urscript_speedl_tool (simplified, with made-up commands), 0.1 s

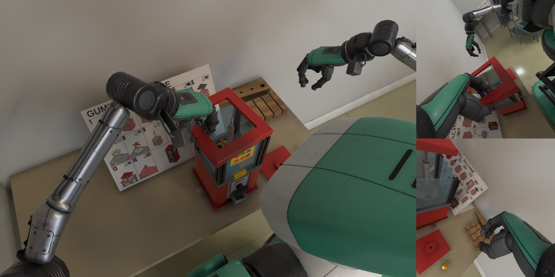R 296 609 598, -2 100 0, -82 -2 58, 14, tips 15 32 124, 23 61 126, 6 61 125, -10 40 66, -21 39 60. L -16 529 366, 4 100 2, -80 4 -60, 21, tips 15 -29 124, 24 -65 125, 5 -66 125, -10 -43 56, -22 -42 51. Base. Camera 925, 1 83 56, 100 -1 0

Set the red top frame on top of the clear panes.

right: speedl(in_tool([0.000, 0.000, 0.000, 0.00, 0.00, 0.00]), a=5)
right: rq_move(217)
right: set_thumb([0.000, 0.000, 0.000])
right: set_index([0.000, 0.000, 0.000])
right: set_middle([0.000, 0.000, 0.000])
right: set_ring([0.000, 0.000, 0.000])
right: set_little([0.000, 0.000, 0.000])
left: speedl(in_tool([-0.079, -0.095, 0.090, 0.00, 0.04, 0.42]), a=5)
left: rq_move(238)
left: set_thumb([0.000, 0.000, 0.000])
left: set_index([0.000, 0.000, 0.000])
left: set_middle([0.000, 0.000, 0.000])
left: set_ring([0.000, 0.000, 0.000])
left: set_little([0.000, 0.000, 0.000])
set_base([0.000, 0.000, 0.00])
